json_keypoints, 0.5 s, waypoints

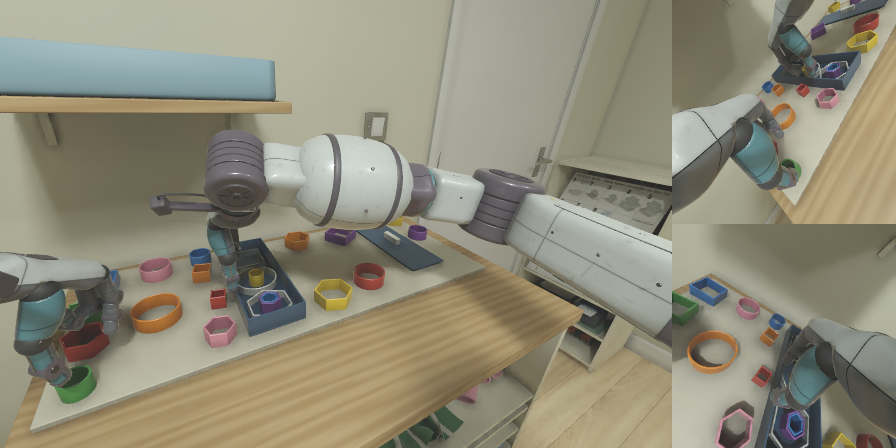R 781 149 962, -1 0 -100, 100 -5 -1, 31, tips 21 22 154, 22 93 155, 9 54 92. L 670 351 963, 0 0 -100, -87 49 0, 41, tips 21 -16 153, 22 -100 154, 9 -54 93. Base. Camera 253 195 1288, 81 -42 -40, -45 -89 4
{"right": {"points": [782.6, 148.9, 1081.8, 755.4, 150.2, 962.1, 806.3, 147.7, 961.4], "thumb": [20.9, 22.4, 153.6], "index": [21.6, 93.3, 154.6], "middle": [8.8, 54.2, 92.4]}, "left": {"points": [670.7, 350.2, 1082.5, 643.9, 365.6, 962.6, 697.0, 335.9, 962.4], "thumb": [21.3, -15.7, 152.9], "index": [21.7, -99.5, 154.3], "middle": [8.9, -54.5, 92.8]}, "base": [0.0, 0.0, 0.000]}

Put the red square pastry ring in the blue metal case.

{"right": {"points": [781.9, 173.4, 1067.9, 755.7, 177.9, 948.1, 806.2, 169.1, 947.7], "thumb": [21.0, 22.1, 153.6], "index": [21.5, 93.4, 154.5], "middle": [8.8, 54.2, 92.5]}, "left": {"points": [666.1, 374.8, 1068.2, 639.8, 390.5, 948.2, 692.7, 360.4, 948.1], "thumb": [21.3, -15.9, 153.0], "index": [21.2, -100.5, 154.3], "middle": [8.9, -54.5, 92.9]}, "base": [0.1, 0.1, 0.000]}
